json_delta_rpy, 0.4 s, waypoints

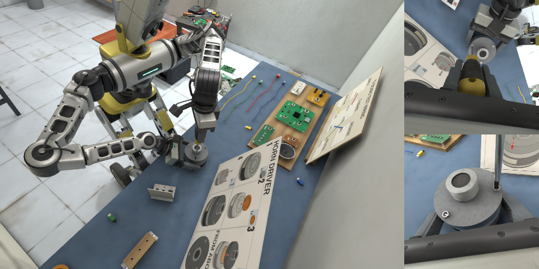R 439 -52 805, 56 66 -50, 76 -65 -1, 92. L 466 -81 990, -1 0 -100, -83 55 0, 33. Base. Camera 749 -440 1538, -39 51 -77, 71 69 10

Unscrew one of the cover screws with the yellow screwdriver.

{"right": {"position": {"x": 0.9, "y": 0.4, "z": -1.0}, "rotation": {"roll": -0.4, "pitch": -0.3, "yaw": -0.4}, "grip": 0.75}, "left": {"position": {"x": -0.4, "y": 0.9, "z": -1.9}, "rotation": {"roll": 0.0, "pitch": -0.1, "yaw": 41.2}, "grip": 0.16}}
